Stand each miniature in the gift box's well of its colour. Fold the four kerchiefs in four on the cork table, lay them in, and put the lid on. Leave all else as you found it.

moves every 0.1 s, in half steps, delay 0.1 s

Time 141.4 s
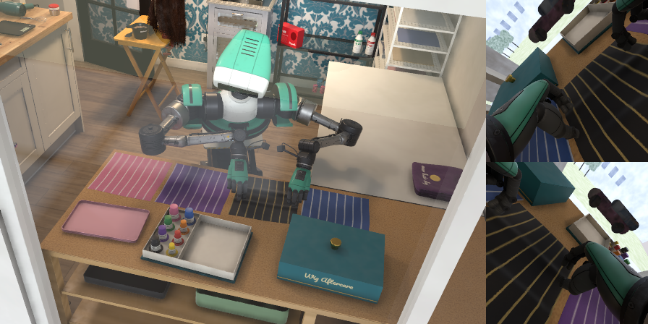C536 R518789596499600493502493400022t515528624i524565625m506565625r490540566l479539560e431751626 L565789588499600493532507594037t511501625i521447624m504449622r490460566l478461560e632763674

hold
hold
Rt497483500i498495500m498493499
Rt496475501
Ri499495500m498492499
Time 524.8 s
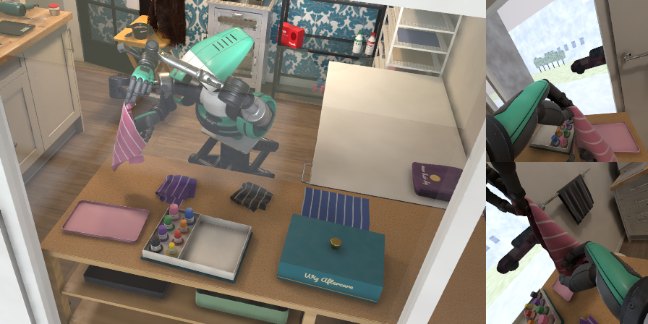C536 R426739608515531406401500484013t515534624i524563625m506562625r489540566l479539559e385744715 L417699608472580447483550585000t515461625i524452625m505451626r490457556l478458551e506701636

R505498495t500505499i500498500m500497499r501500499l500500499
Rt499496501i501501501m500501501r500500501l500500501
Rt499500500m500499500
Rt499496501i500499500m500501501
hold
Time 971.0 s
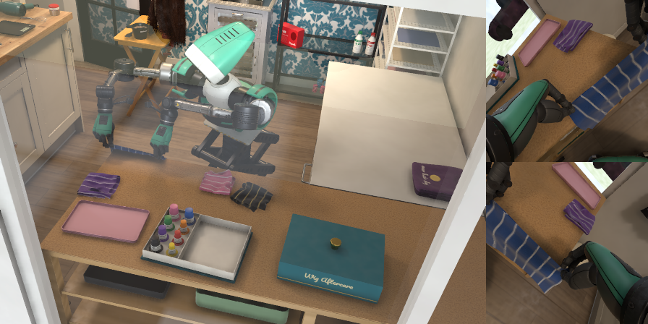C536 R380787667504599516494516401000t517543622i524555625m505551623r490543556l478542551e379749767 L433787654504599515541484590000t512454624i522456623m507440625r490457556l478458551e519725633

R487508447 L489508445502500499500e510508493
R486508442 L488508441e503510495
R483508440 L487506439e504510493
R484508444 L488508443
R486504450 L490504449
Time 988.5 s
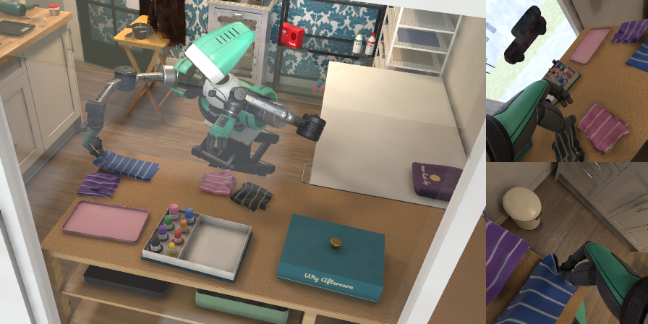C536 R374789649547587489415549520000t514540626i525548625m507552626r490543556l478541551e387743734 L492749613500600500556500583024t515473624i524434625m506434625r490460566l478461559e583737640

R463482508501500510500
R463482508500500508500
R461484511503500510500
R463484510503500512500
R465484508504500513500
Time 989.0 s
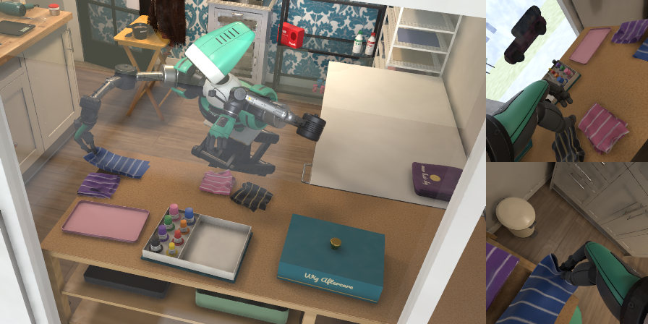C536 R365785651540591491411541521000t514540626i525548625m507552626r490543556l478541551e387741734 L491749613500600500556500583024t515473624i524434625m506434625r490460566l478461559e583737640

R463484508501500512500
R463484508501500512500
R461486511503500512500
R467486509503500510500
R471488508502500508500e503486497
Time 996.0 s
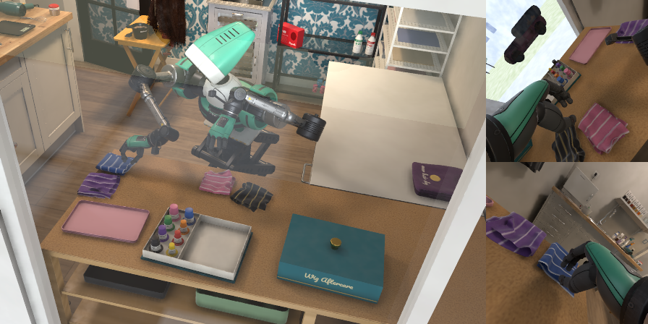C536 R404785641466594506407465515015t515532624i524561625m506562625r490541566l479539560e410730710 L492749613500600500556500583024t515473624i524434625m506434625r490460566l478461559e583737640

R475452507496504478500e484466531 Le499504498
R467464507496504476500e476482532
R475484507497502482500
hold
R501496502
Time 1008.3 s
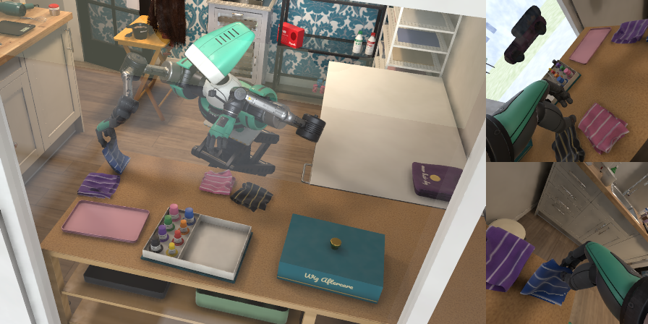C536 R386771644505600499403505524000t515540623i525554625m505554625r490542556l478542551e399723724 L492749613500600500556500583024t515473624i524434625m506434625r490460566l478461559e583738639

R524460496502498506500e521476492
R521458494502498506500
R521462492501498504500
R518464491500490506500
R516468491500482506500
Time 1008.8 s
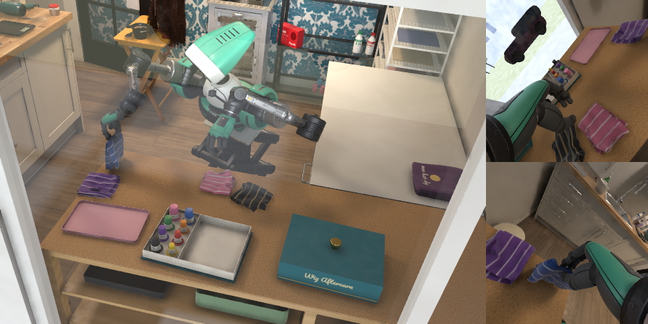C536 R391762642501600500402501522000t515540623i525554625m505553625r490542556l478542551e404719722 L492749613500600500556500583024t515473624i524434625m506434625r490460566l478461559e583737640

R515472494500474506500
R512474492500472506500
R512474490498470507500
R512476490498470507500
R512474490498468507500e497484518
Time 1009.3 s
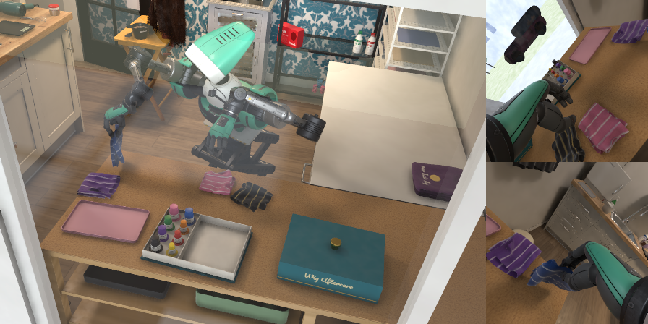C536 R394755640495600499400495499000t515540623i525554625m505553625r490542556l478542551e404715724 L492749613500600500556500583024t515473624i524434625m506434625r490460566l478461559e583737640

R512474490500468506500e498484521
R510474491500470506500
R510476491500470506500
R508478492498472507500
R509482493500476506500
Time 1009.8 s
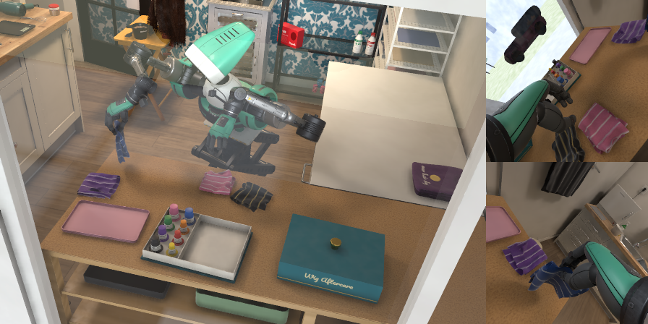C536 R396749637490599497404489473000t515540623i525554625m505553625r490542556l478542551e403712728 L492749613500600500556500583024t515473624i524434625m506434625r490460566l478461559e583738640

R507484494499482504500
R505488496499486502500
R503494497
hold
hold
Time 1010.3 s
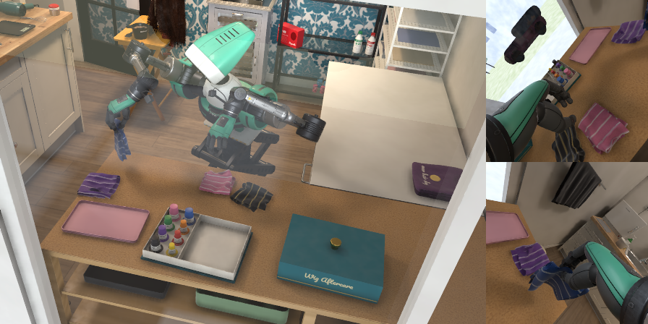C536 R398746636487599494409486461000t515540623i525554625m505553625r490542556l478542551e402712731 L492749613500600500556500583024t515473624i524434625m506434625r490460566l478461559e583738640

hold
hold
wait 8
B501500505
B502501515
B504502527
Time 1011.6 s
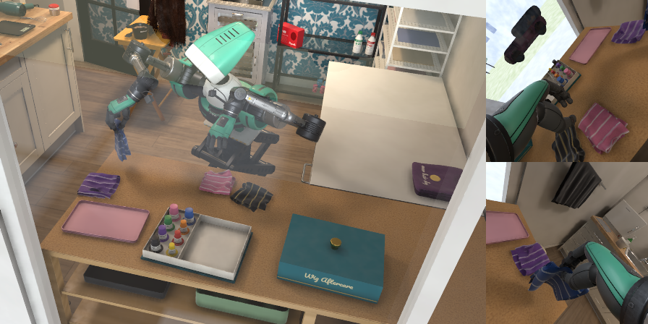C536 R398746635487599494409486461000t515540623i525554625m505553625r490542556l478542551e402712730 L492749613500600500555500583024t515473624i524434625m506434625r490460566l478461559e583738640

B505503538
R502498499 B507503548
B508504558
B509505567
B510505574
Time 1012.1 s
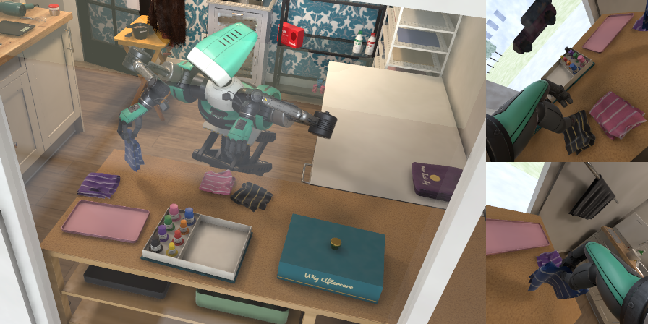C536 R415746617488599493415486449000t515540623i525554625m505553624r490542556l478542551e406712712 L511749608500600500543500590024t515473624i524434625m506434625r490460566l478461559e598738647

B511505580
B511506584
Rt503519492 B511507586
B512506586
B512506585
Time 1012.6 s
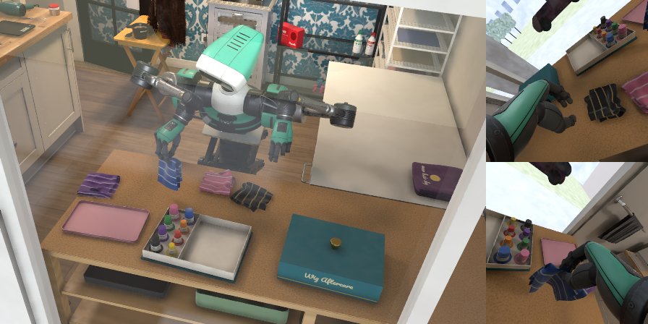C536 R455746590491599490432486428000t515541623i525553625m505553624r490542556l478542551e421712678 L550749607500600500517500599024t515473624i524434625m506434625r490460566l478461559e623738669

B511506582
B510506578
B510505572
B509504564
B508504555
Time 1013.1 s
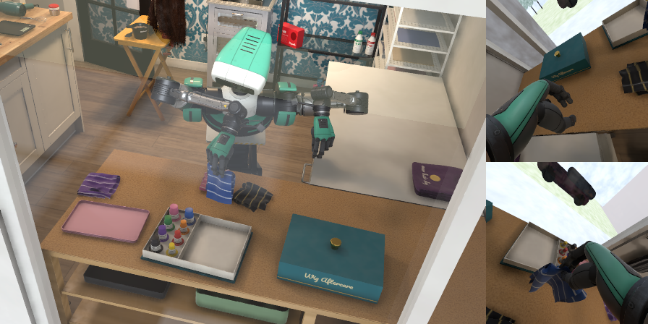C536 R502746574494599488455486412000t515541623i525553625m505553624r490542556l478542551e444712649 L588749617500600500489500599024t515473624i524434625m506434625r490460566l478461559e641738696

B506503546
B505502535
B503501524
hold
hold
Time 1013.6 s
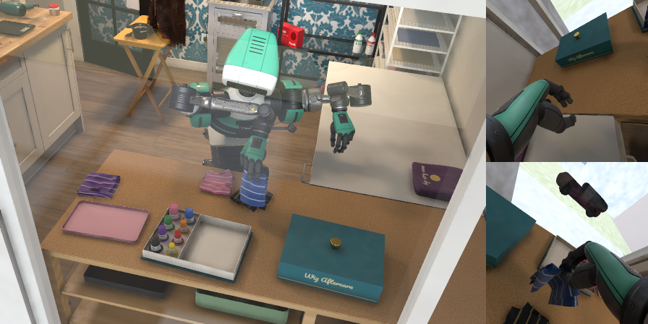C536 R528746571496599487468486406000t515541623i525553625m505553624r490542556l478542551e460712637 L607749626500600500474500597024t515473624i524434625m506434625r490460566l478461559e647738712

hold
hold
hold
hold
hold
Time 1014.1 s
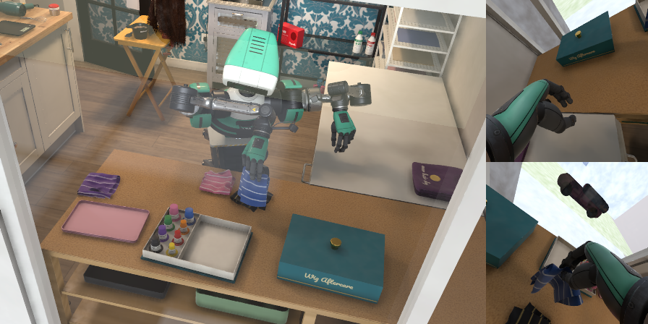C536 R528746571496599487469486406000t515541623i525553625m505553624r490542556l478542551e460712637 L607749627500600500474500597024t515473624i524434625m506434625r490460566l478461559e647738713

hold
hold
hold
hold
hold
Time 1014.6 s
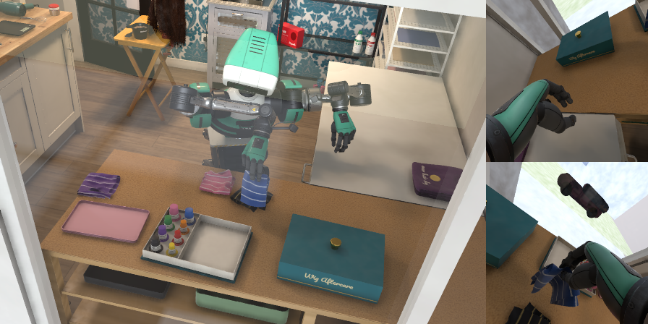C536 R528746571496599487469486406000t515541623i525553625m505553624r490542556l478542551e460712637 L607749627500600500474500597024t515473624i524434625m506434625r490460566l478461559e647738713

R490500488498500501500
R480500474
R467502457496498501500
R459504449494498502500
R455506444494498502500
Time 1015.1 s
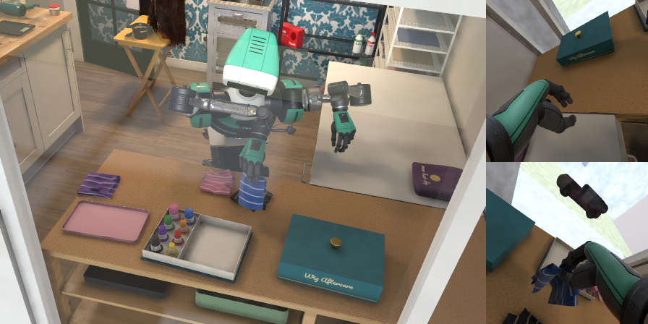C536 R525746566495599485469485406000t515541623i525553625m505553624r490542556l478542551e458713636 L607749627500600500474500597024t515473624i524434625m506434625r490460566l478461559e647738713

R455504442494498502500
R457502441492498502500e487508497
R457504443492500502500
R455502444492500502500
R455504444494498502500
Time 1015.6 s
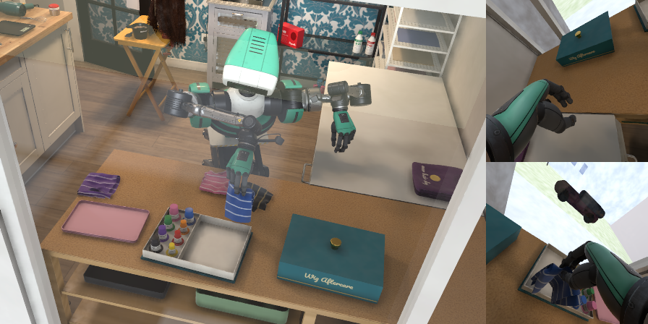C536 R514747551494598480471479407000t515541623i525553625m505553624r490542556l478542551e455716635 L607749627500600500474500597024t515473624i524434625m506434625r490460566l478461559e647738713

R455504442492498502500
R457504441492498502500
R459508441492498502500
R463508440492498502500
R468516438490500503500e516516489
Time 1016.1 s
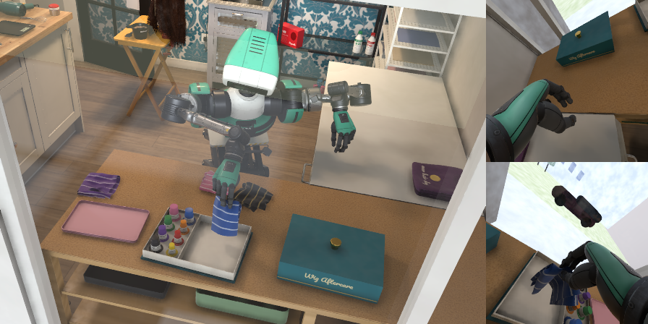C536 R503749536493597475473474407000t515541623i525553625m505553624r490542556l478542551e453721633 L607749627500600500474500597024t515473624i524434625m506434625r490460566l478461559e647738713

R474520437490500503500
R480524437490500503500
R480524437490500503500
R484522442490500503500
R486520450492500502500
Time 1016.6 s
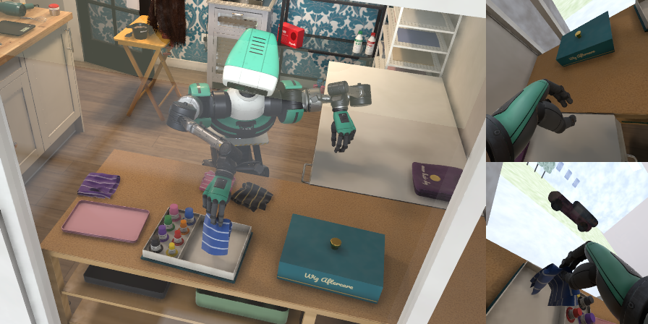C536 R496754520490595469474467409000t515541623i525553625m505553624r490542556l478542551e460727629 L607749627500600500474500597024t515473624i524434625m506434625r490460566l478461559e647738713

R491514461492500502500
R494510472
R498504486
R499502496498500499500
hold
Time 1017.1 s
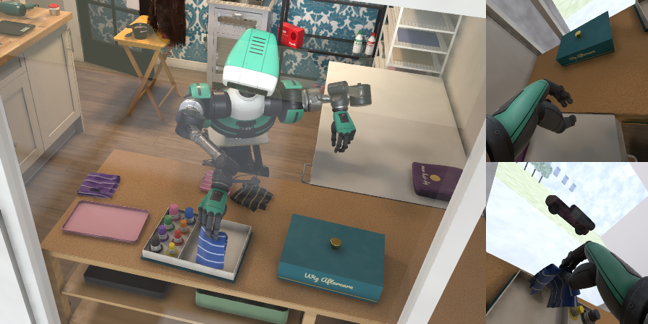C536 R494758511489593465474463411000t515541623i525553625m505553624r490542556l478542551e467733627 L607749627500600500474500597024t515473624i524434625m506434625r490460566l478461559e647738713

hold
hold
hold
hold
R502498501
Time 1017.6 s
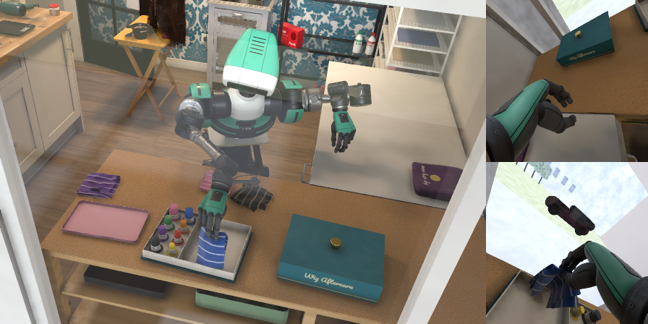C536 R494758511490593464474463411000t515541623i525553625m505553624r490542556l478542551e466733627 L607749627500600500474500597024t515473624i524434625m506434625r490460566l478461559e647738713

hold
R502498501
hold
hold
hold
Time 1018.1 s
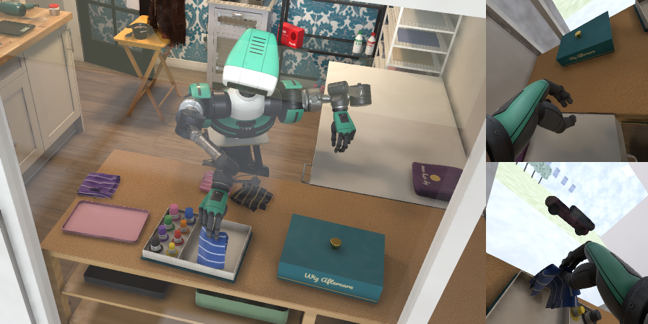C536 R494758511490593464474463411000t515541623i525553625m505553624r490542556l478542551e467733627 L607749627500600500474500597024t515473624i524434625m506434625r490460566l478461559e647738713

hold
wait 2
R503492512504500499500
R507486525510500497500
R511476540515500496500
R514476552519500495500
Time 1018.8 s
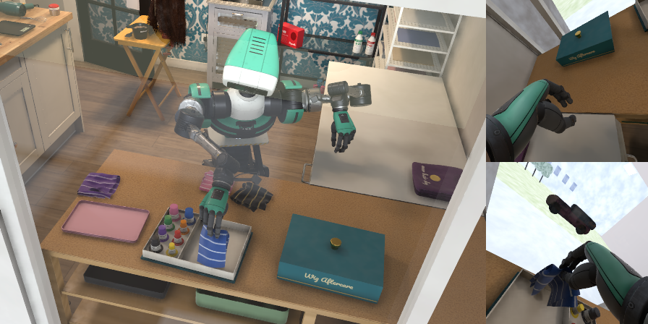C536 R495756513490594467474465410000t515541623i525553625m505553624r490542556l478542551e466731627 L607749627500600500474500597024t515473624i524434625m506434625r490460566l478461559e647738713

R516478558519500495500e478468510
R517486560521500494500e479472514
R515488560519500495500
R517498562519500495500
R518496559519500495500
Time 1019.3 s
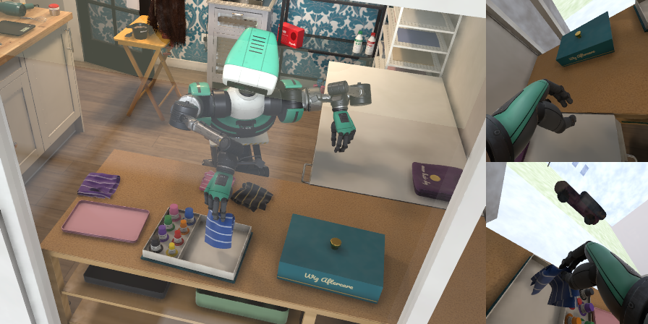C536 R499753528495598482473481406000t515541623i525553625m505553624r490542556l478542551e460725630 L607749627500600500474500597024t515473624i524434625m506434625r490460566l478461559e647738713

R519496561519500495500
R518496564519500495500
R518496564517500495500
R517496562519500495500e488486508
R517498560519500495500e488486510
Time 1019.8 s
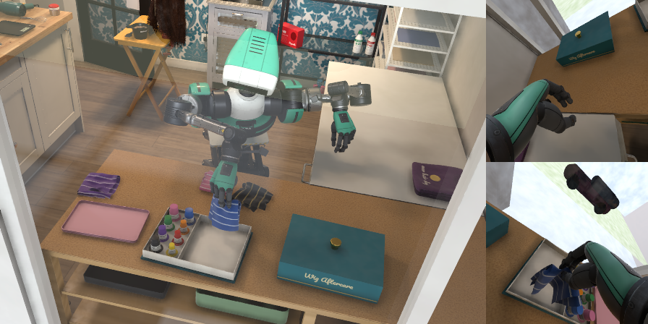C536 R504752544499600497472497404000t515541623i525553625m505553624r490542556l478542551e454722632 L607749627500600500474500597024t515473624i524434625m506434625r490460566l478461559e647738713

R517500560519500495500
R517504560521500494500
R518508559523500494500
R516518556523500494500
R512532544521500494500
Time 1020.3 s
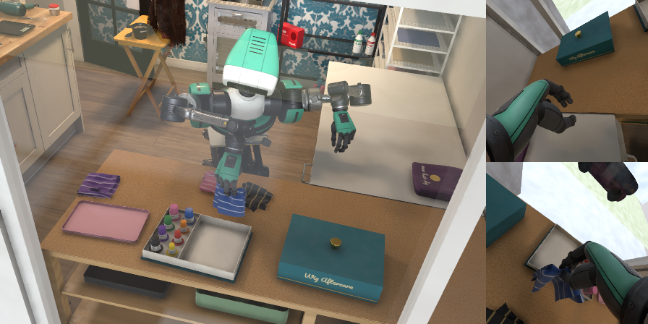C536 R508753559504599514472514405000t515541623i525553625m505553624r490542556l478542551e451720634 L607749627500600500474500597024t515473624i524434625m506434625r490460566l478461559e647738713

R507544527519500495500
R500552500515500496500
R493550473513500496500
R485542454512500497500e527518486
R483536447510500497500e537516485
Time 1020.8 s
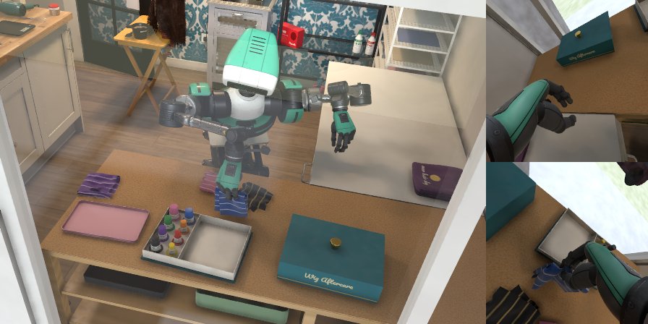C536 R510763564508596528473529408000t515541623i525553625m505553624r490542556l478542551e451725631 L607749627500600500474500597024t515473624i524434625m506434625r490460566l478461559e647738713

R483534447506500498500e539520485
R484538448
R486538448
R484538450496500501500
R484536450490500503500
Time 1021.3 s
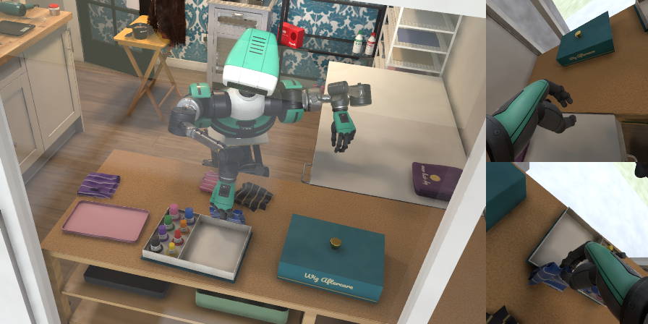C536 R506773551510594534474535410000t515541623i525553625m505553624r490542556l478542551e460731628 L607749627500600500474500597024t515473624i524434625m506434625r490460566l478461559e647738713

R484534450485500504500
R487530454483502505500
R489526460485502504500
R491518469488500503500
R494512479490500503500
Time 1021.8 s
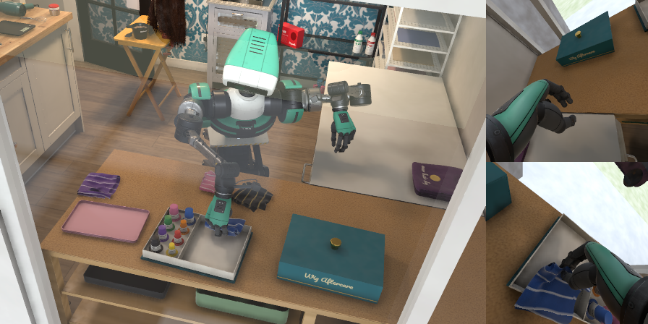C536 R502781539507597524472525407000t515541623i525553625m505553624r490542556l478542551e466737626 L607749627500600500474500597024t515473624i524434625m506434625r490460566l478461559e647738713

R497506488
hold
hold
hold
hold
R498502494496500501500
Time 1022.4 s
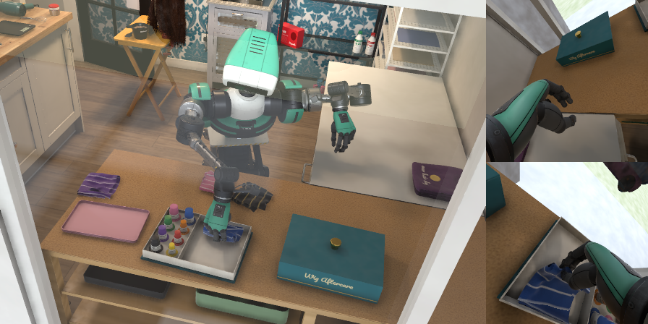C536 R501783535506598520472521406000t515541623i525553625m505553624r490542556l478542551e467738626 L607749627500600500474500597024t515473624i524434625m506434625r490460566l478461559e647738713

R496504487494500502500
R494510477492500502500
R494512471490500503500
R493514469487500504500
R493512469487500504500
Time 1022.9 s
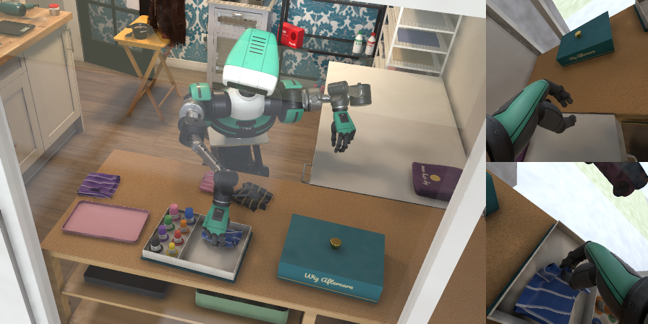C536 R500785530504599514472515405000t515541623i525553625m505553624r490542556l478542551e470740625 L607749627500600500474500597024t515473624i524434625m506434625r490460566l478461559e647738713

R493510467487500504500
R493512469487500504500
R494512471485500504500
R493508475487500504500
R495506481488500503500
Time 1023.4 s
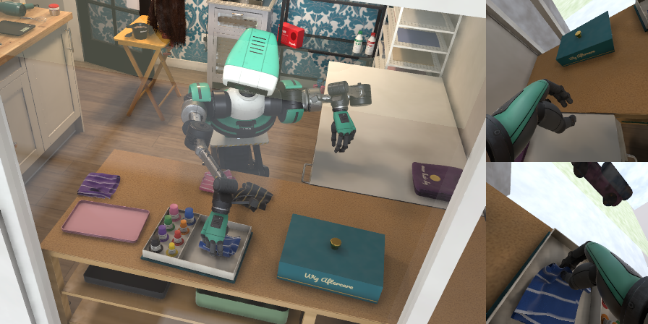C536 R498788522501600503472503404000t515541623i525553625m505553624r490542556l478542551e475744625 L607749627500600500474500597024t515473624i524434625m506434625r490460566l478461559e647738713

R496504487492500502500
R498502492
hold
hold
hold
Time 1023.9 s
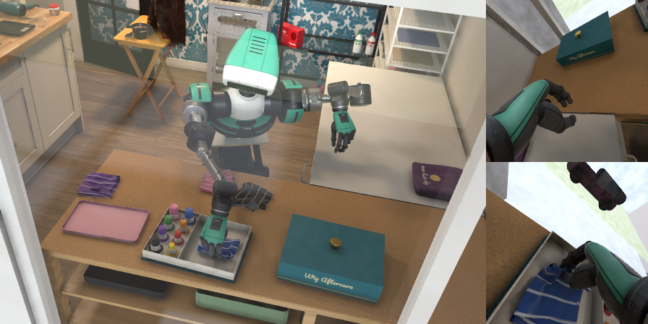C536 R498789520500600499472499404000t515541623i525553625m505553624r490542556l478542551e477746625 L607749627500600500474500597024t515473624i524434625m506434625r490460566l478461559e647738713

hold
R499498496496500501500t502516493i497492496m500493496
R498496494494500502500t501504498i498501499m501502499r500499502l500499501
R498496494492500502500t500489501i500512500m501512501r500498505l500499504
R499496496492500502500t500484501i500514500m501515501r500498509l501498505
R497496497492500502500t500483502i500513501m501513501
R499496496494500502500t500491501i500506501m500506501
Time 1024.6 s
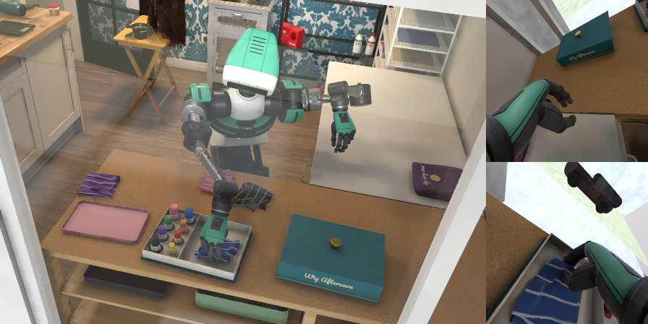C536 R497788518498600494472494404015t515533624i524563625m506563625r490540561l478540555e473745625 L607749627500600500474500597024t515473624i524434625m506434625r490460566l478461559e647738713

R499496496494500502500t500497500m500501500r500500502l500500502
R501496496492500502500
R499494496492500502500l500500502
R497494497492500502500l500500502
hold
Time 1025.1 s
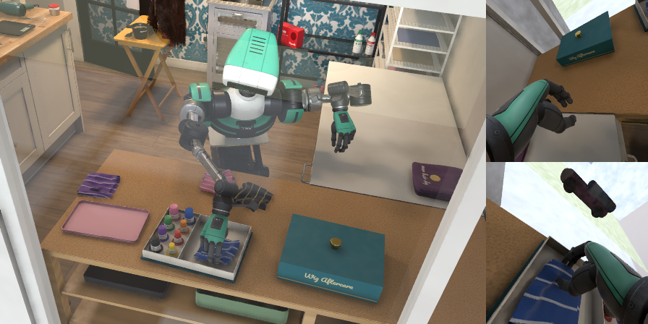C536 R497788517496599488472487405029t515525624i524569626m506569625r490540566l478540558e470744625 L607749627500600500474500597024t515473624i524434625m506434625r490460566l478461559e647738713

hold
hold
hold
R501478504e501484502
R500456508e495472504
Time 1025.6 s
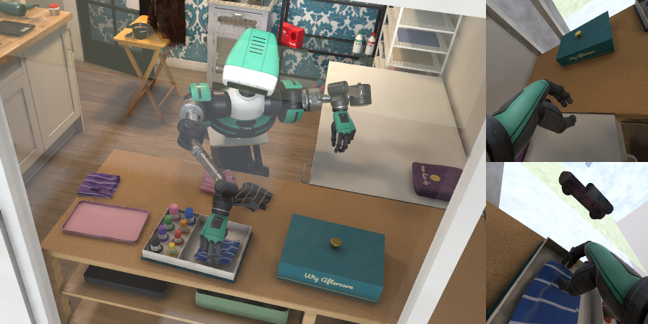C536 R497787517496599486472485405029t515525624i524569626m506569625r490540566l478540559e469743625 L607749627500600500474500597024t515473624i524434625m506434625r490460566l478461559e647738713

R501430518e483458505
R498424532502498499500e465452510
R498434554506496498500e436446518
R495456570508496498500e421452522
R495482555508498498500
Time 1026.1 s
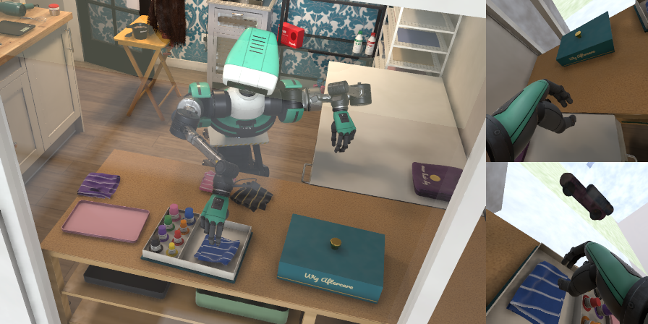C536 R497771525496599487474487404029t515525624i524569626m506569625r490540566l478540559e462733627 L607749627500600500474500597024t515473624i524434625m506434625r490460566l478461559e647737713

hold
hold
hold
hold
R498492538504498499500t500494500i500506499m500506500
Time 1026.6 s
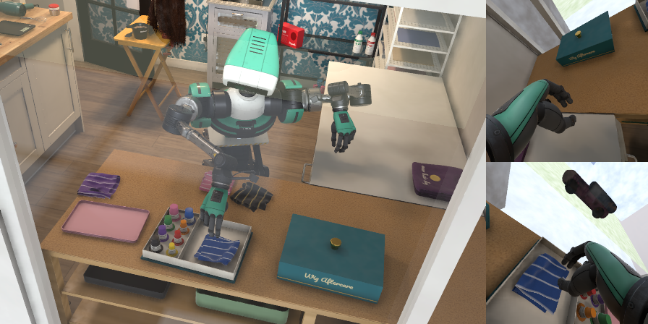C536 R496770530497599490474490404029t515525624i524569626m506569625r490540566l478540559e455729629 L607749627500600500474500597024t515473624i524434625m506434625r490460566l478461559e647738713

R496486574506496498500t500492500i500508499m500508500
R491478596508494498500i500506500e422470534
R492480598508494498500e431472536
R493482595510494497500
R495484595510494499500
